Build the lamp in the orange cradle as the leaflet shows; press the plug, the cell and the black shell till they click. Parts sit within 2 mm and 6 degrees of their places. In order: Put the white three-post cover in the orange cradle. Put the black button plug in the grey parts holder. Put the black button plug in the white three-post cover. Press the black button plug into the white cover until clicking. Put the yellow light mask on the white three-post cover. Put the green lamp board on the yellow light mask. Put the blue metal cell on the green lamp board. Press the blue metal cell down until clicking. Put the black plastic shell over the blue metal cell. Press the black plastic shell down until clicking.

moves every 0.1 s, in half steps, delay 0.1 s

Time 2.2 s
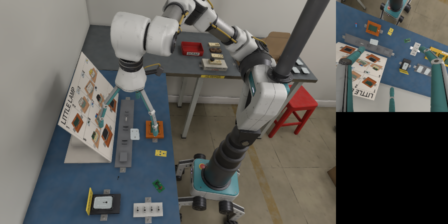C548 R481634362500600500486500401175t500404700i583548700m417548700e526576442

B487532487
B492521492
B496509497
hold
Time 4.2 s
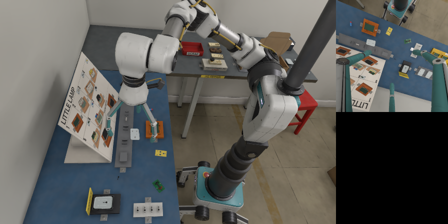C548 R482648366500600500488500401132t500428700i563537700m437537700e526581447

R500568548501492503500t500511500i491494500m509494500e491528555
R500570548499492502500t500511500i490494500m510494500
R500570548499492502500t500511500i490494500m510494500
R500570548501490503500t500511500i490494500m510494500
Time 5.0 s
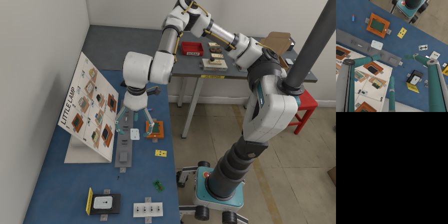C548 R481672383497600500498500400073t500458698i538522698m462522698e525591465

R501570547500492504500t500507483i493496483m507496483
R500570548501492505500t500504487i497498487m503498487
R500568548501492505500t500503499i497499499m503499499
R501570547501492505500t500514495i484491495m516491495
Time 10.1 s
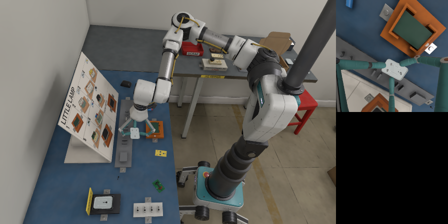C548 R479716408489599499513500401042t500476666i526514667m474514668e527614485

R502470497501500482500
R502476497502500485500
R504486498
hold
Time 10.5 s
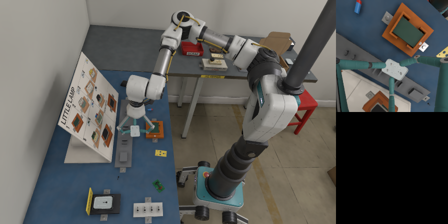C548 R480711408499600500513500401042t500476666i526514667m474514668e526612483

hold
hold
R511494502
R522488506500502500500
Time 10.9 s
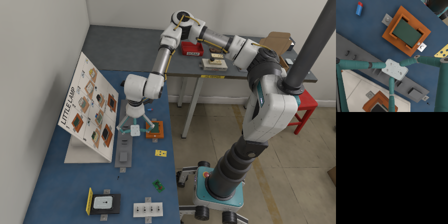C548 R480711408500600500513500401042t500476666i526514667m474514668e526612483

R545476514500504500500e518478529
R566468522502506501500
R587472529502510501500
R597484533504510500500
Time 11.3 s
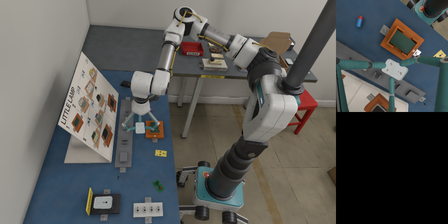C548 R491707412499600500509500400042t500476666i526514667m474514668e530608489

R591500530504510500500
R574512524504508500500
R549520515e512500519
R527522506503502499500e504506509
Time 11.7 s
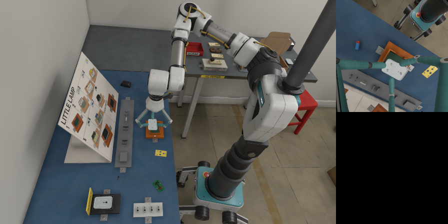C548 R502708416499600502505502400042t500476666i526514667m474514668e534607495

hold
R504508498
hold
hold
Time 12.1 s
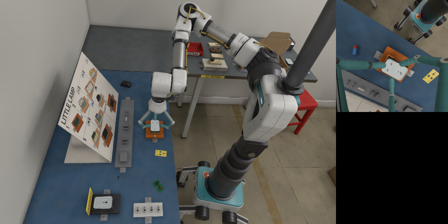C548 R503710416499600503505503400042t500476666i526514667m474514668e534607495

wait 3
R502500497503500499500
R502502497504500500500
R501506498508500502500
R501508498508502502500
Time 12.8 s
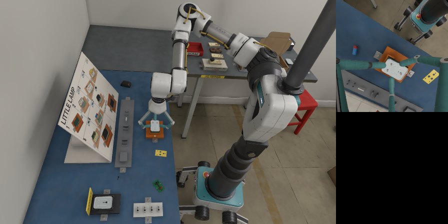C548 R503711416499600504505504400042t500476666i526514667m474514668e533607494

R503510499
R504510498
hold
R501502498
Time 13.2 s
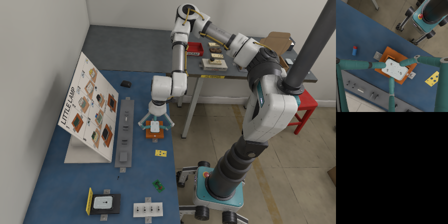C548 R503713416499600507504507400042t500476666i526514667m474514668e532608492

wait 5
Ri498499499m502499499
R501496498t500499500i499500500m501500500
R501492498i501501501m499500503
R501490498t500498500i502501504m498501506
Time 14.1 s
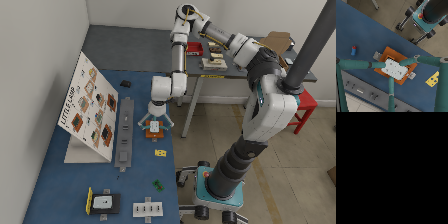C548 R503713416499600507504507400043t500476666i526514667m473514669e532608492

R504486498t500497500i503501506m497501508
R504480498t500493507i503502508m497502509
R503470499496500500500i500501503m500501502
R500462500489500498500t500495506m501501497
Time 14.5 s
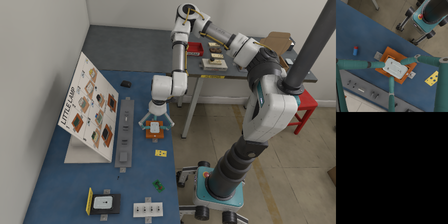C548 R504710416499600507504507400053t500469672i530516675m470516678e533607493

R500464500488500497500i499500499
R502472501489500498500
hold
R501490498i500501500
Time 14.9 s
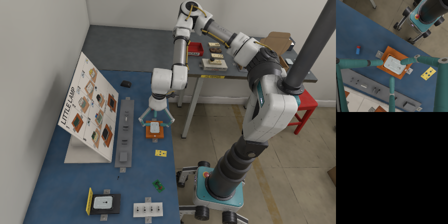C548 R503705416499600501504501400053t500467674i528516674m471516674e536606498

R501496498498500499500
hold
hold
hold
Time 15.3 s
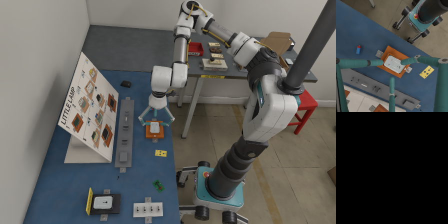C548 R503705416500600500504500400053t500467674i528517674m471516674e536606498

hold
R497496489500508500500t500506494i495497494m505497494
R493496480500520500500t500511494i491494494m510494494
R484494460500544500500t500511495i491494495m510494495e480494467
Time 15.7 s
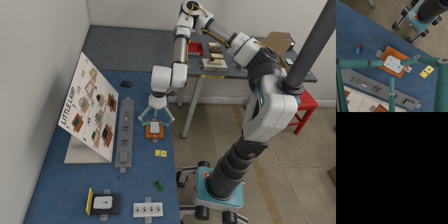C548 R503705415500600500500500400042t500473669i524514669m476514669e535606497

R472492445500566500500t500508498i493496498m507496498e471490451
R465490429500584500500t500506499i495497499m505497499
R461490420500594500500t500505500i495497500m505498500
R458490416500600500500t500505500i495498500m504498500
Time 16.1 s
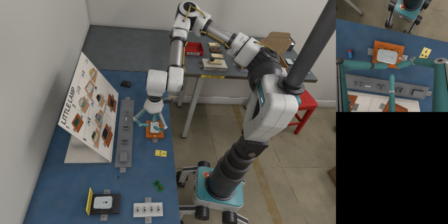C548 R497704404500600500453500412021t500483667i515508668m485509668e530604487

R458490416500602500500t500502499i498499499m502499499e464496419
R459490414500602500500t500504498i496498498m504497498e467492416
R458492413500602500500t500501500i499499500m501499500
R458494413500604500500t500500501
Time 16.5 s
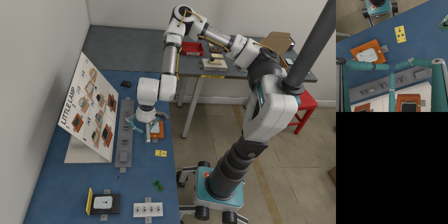C548 R490702392501600500416501446014t500487666i512507667m488506666e523603473

R458498416499604502500
R458502416499604502500e478506414
R458504416501602503500e482506411
R458508416500602500500e484506403
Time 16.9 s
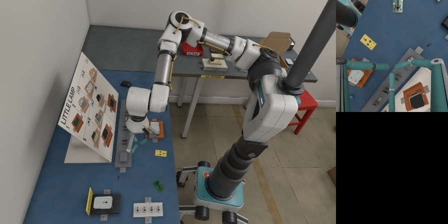C548 R483703378501600500400501502015t500486667i512507668m487507667e519604458

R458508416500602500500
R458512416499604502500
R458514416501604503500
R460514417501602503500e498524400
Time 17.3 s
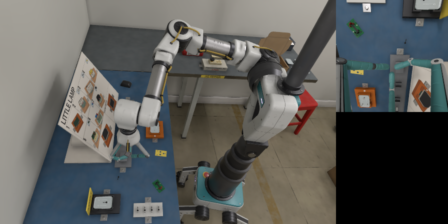C548 R475705363501600500422500563015t500486667i512507668m487507667e518606442

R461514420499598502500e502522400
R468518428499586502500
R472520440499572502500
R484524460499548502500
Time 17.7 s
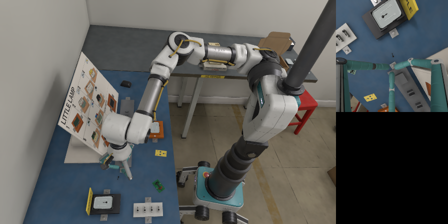C548 R469708353501600500456500590015t500486667i512507668m487507667e518610427

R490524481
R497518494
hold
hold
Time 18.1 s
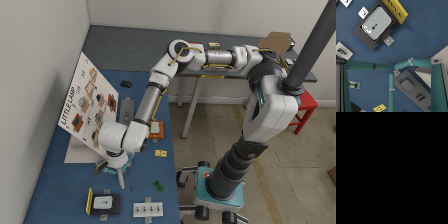C548 R468711350500600500466501594015t500486667i512507668m487507667e518613424

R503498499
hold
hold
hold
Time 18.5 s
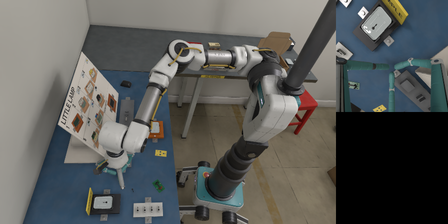C548 R468712350500600500466500594015t500486667i512507668m487507667e518613424

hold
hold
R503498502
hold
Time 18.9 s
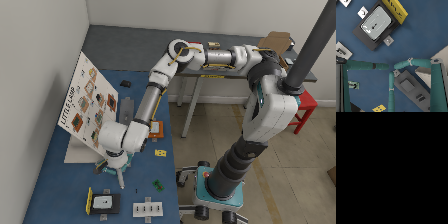C548 R468712350500600500466500594015t500486667i512507668m487507667e518613424

hold
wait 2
R510498494501496498500
R519496488502490497500
R536498477501480494500
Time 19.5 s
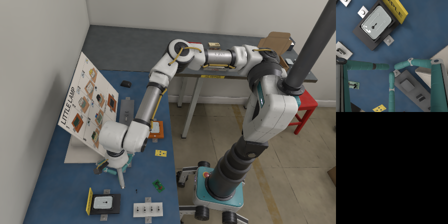C548 R469711350501600500464500593015t500486667i512507668m487507667e518613424

R551498467502470492500
R562504460502464489500e505510471
R566506457501462487500e507514465
R562510460500464488500
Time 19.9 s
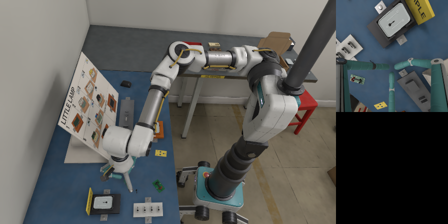C548 R477712345505600501450502587015t500486667i512507668m487507667e519614420

R555512465500468488500
R543512474501476491500
R532510481500482493500
hold
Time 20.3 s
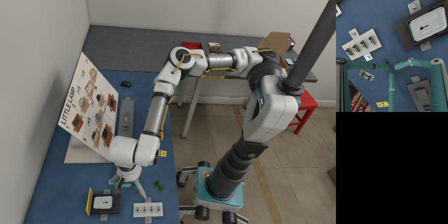C548 R486714340511599503436505577015t500486667i512507668m487507667e520617416

R509500496
hold
hold
hold
hold
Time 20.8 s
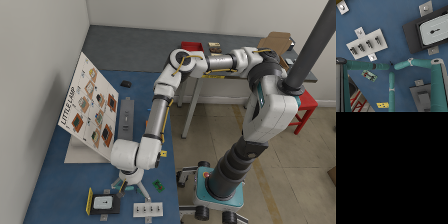C548 R487714339512599503434506575015t500486667i512507668m487507667e520617415

hold
R506504501500502504500
R512508500499504506500e495508516
R514514499499506509500e494516522
R514518499498506508500e492522521
R512518500499504506500
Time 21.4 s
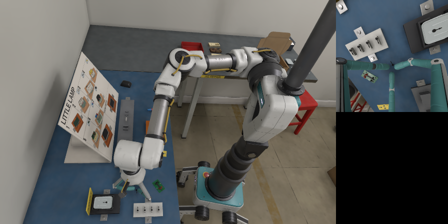C548 R488717339508600502436504577015t500486667i512507668m487507667e519619418

R507516500
hold
hold
hold
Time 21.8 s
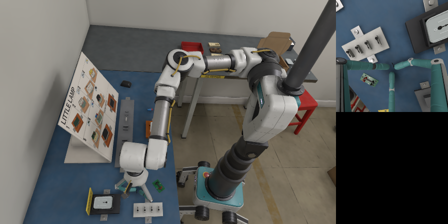C548 R489719339507600502436503577015t500486667i512507668m487507667e519620419

hold
hold
R500500500i501501500
R498502499
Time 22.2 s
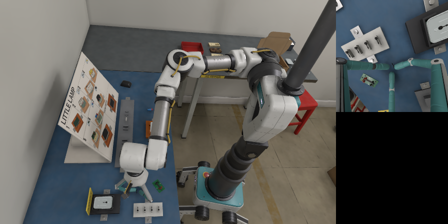C548 R489719339507600501436503577015t500486667i512507667m487507667e519620419

R492498498
R488494497
R489488498
R494484499
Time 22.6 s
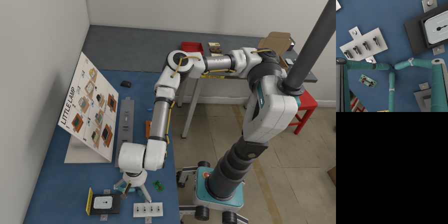C548 R487719338507600501437503577016t500486667i513508667m487507667e519620418

R498486499
hold
hold
hold
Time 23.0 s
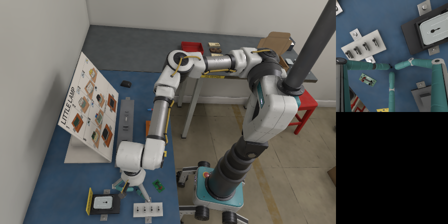C548 R487717338507600501436503577016t500486667i513508667m487507667e519620418

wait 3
R509498501
R517500503
R519502504
R516506505
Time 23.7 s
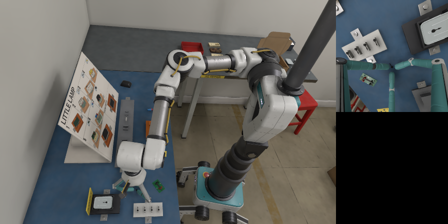C548 R488717338507600501436503577016t500486667i513508667m487507667e519619419

R510508503
R506508501
hold
R503502499
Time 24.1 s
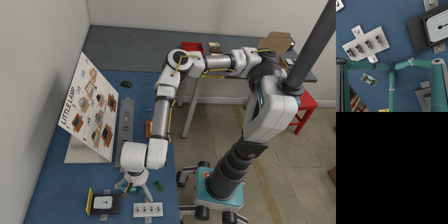C548 R489719339507600502436503577016t500486667i513508667m487507667e519620419

hold
R501500498499500502500
R500498500
R500498500i500499500
